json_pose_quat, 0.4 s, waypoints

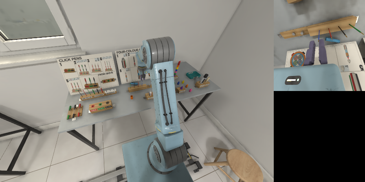R 578 -49 119, -7 -1 -100, 0 100 -1, 12. Camera 17 162 610, 65 -19 -73, -28 -96 0
{"arm": {"position": [0.578, -0.049, 0.119], "rotation": [0.037, 0.002, -0.999, 0.004], "gripper": 0.012}}

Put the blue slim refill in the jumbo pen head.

{"arm": {"position": [0.577, -0.050, 0.097]}}
